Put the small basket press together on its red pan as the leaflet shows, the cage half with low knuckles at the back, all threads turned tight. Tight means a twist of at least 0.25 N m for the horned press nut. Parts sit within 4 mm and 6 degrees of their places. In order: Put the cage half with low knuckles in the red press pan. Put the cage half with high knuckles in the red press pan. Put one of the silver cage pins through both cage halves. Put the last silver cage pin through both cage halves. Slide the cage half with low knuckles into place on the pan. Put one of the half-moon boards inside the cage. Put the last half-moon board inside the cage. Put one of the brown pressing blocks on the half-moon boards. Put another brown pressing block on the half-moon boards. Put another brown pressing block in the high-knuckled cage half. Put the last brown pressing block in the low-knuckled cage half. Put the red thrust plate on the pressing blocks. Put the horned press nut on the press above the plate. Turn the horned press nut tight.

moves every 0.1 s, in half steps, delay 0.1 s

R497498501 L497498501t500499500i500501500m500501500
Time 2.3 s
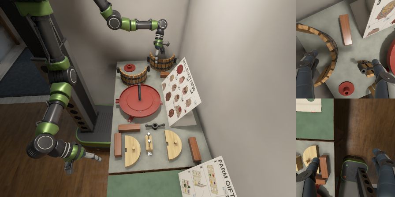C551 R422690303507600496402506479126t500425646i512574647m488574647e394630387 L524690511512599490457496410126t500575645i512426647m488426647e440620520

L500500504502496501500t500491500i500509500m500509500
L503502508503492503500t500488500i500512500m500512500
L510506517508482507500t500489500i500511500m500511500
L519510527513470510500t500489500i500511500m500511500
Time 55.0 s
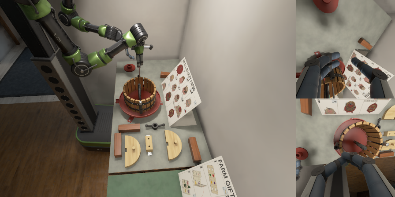C551 R484659453501599490509490401000t500494642i512499642m488518647e409629410 L475676496541591491587464533028t500523645i512478646m488478646e359621531

R489512522
R494506509502502501500
hold
hold
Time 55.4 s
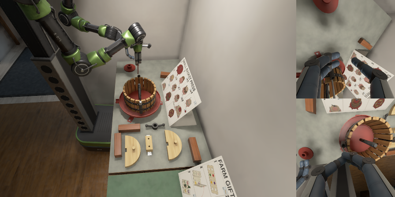C551 R483660456500600491507491401000t500494642i512499643m488518646e409629410 L475676496541591491587464533028t500523645i512478646m488478646e359621531

hold
R499502502502500501500i500504503m500462475
R501506503
R500510504502500501500
R501512503502500501500
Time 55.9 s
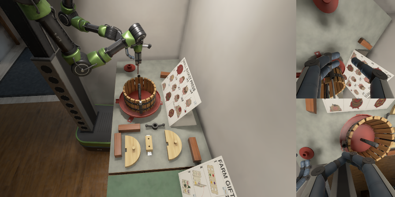C551 R483661457499600492507492401000t500494642i512499643m488517646e409629410 L475676496541591491587464533028t500523645i512478646m488478646e359621531

R499514502
R498514499
R498516499i500505503
R498516499
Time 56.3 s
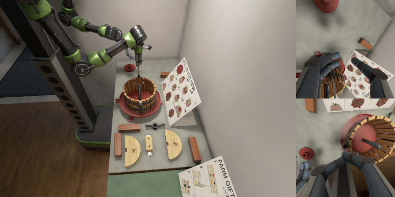C551 R483664457499600492507492401000t500494642i512499643m488517646e409629410 L475676496541591491587464533028t500523645i512478646m488478646e359621531

R498522499
R496528499
R496538499
R496542499
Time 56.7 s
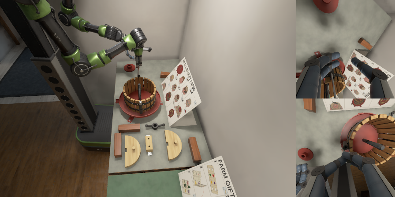C551 R483668457499600492507492401000t500494642i512499643m488517646e408629410 L475676496541591491587464533028t500523645i512478646m488478646e359621531

R496546499
R496548499t500518490i500509504m500467480
R499550497t500514493i500510504m500470484
R499548497t500517491i500507503m500467481
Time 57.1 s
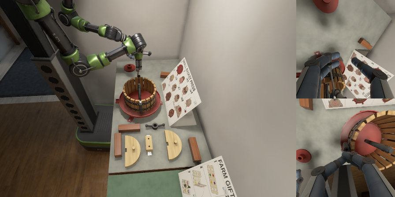C551 R483677458499600492507493401000t500494642i512500644m488518646e407630409 L475676496541591491587464533028t500523645i512478646m488478646e359621531

R499544497t500520489i500504502m500465479
R497538497t500523487i500501501m500463477
R497528497
R501518498t500523486i500502501
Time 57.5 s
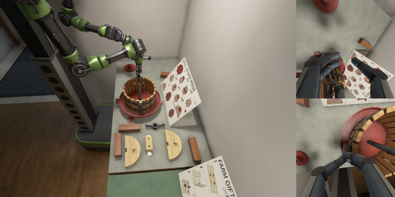C551 R483684457499600492507492401000t500494643i512500643m488517646e406630409 L475676496541591491587464533028t500523645i512478646m488478646e359621531

R500510500t500521488i500504503m500466479
Ri500489492m500468481
Rt500522487i500488491m500467480
Ri500487491m500467482
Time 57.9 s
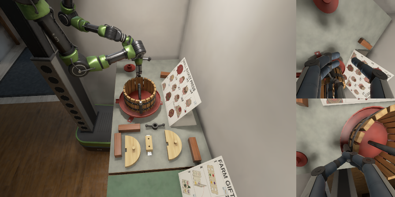C551 R483685458499600492507492401000t500494643i512499642m488516645e406630409 L475676496541591491587463533028t500523645i512478646m488478646e359621531

Rt500522488i500489493
R499506497
R498498499
R496490500
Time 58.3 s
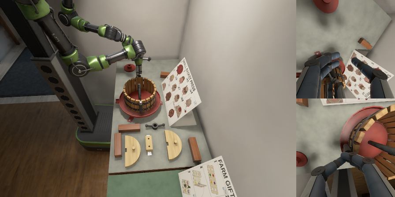C551 R483685458499600492507492401000t500493643i512497641m488516645e406630409 L475676496541591491587464533028t500523645i512478646m488478646e359621531

R495480502
R497472503
R494466504501498498500t500517491i500494496m500471484
R492462503500498496500t500513494i500497498m500474487
